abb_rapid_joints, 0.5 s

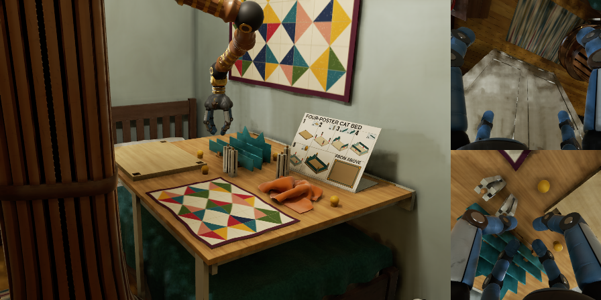R joints 104 75 -126 104 63 -61 -11, 365 -628 204, 0 0 -100, 92 40 0, 42, tips 0 -33 178, 29 0 178, 0 29 178, -29 0 178. L joints -42 47 84 94 -47 -98 43, 664 327 289, 0 0 -100, 0 -100 0, 195, tips 0 110 179, 110 0 179, 0 -110 179, -110 0 179. Torso joints 682. Base. Camera -1393 -290 645, 94 -20 -29, -20 -98 2
T_ROB_R: MoveAbsJ [103.9,75.1,-126.0,104.1,63.3,-60.7,-11.4], vmax, fine, tool0;
T_ROB_R: g_MoveTo 42.2;
T_ROB_R: Set_thumb [0.0,-33.0,177.8];
T_ROB_R: Set_index [28.7,0.0,177.6];
T_ROB_R: Set_middle [0.0,28.7,177.5];
T_ROB_R: Set_ring [-28.7,0.0,177.6];
T_ROB_L: MoveAbsJ [-41.9,47.4,83.5,94.2,-47.4,-97.6,43.1], vmax, fine, tool0;
T_ROB_L: g_MoveTo 195.4;
T_ROB_L: Set_thumb [0.0,109.7,178.8];
T_ROB_L: Set_index [109.8,0.0,178.8];
T_ROB_L: Set_middle [0.0,-109.8,178.8];
T_ROB_L: Set_ring [-109.8,0.0,178.8];
Set_torso [682.4];
Set_base [0.0,0.0,0.0];

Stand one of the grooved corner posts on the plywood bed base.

T_ROB_R: MoveAbsJ [104.8,74.8,-126.6,101.4,64.2,-59.1,-15.1], vmax, fine, tool0;
T_ROB_R: g_MoveTo 34.1;
T_ROB_R: Set_thumb [0.0,-30.4,177.6];
T_ROB_R: Set_index [26.2,0.0,177.0];
T_ROB_R: Set_middle [0.0,26.2,177.0];
T_ROB_R: Set_ring [-26.2,0.0,177.0];
Set_base [-0.1,0.0,0.0];
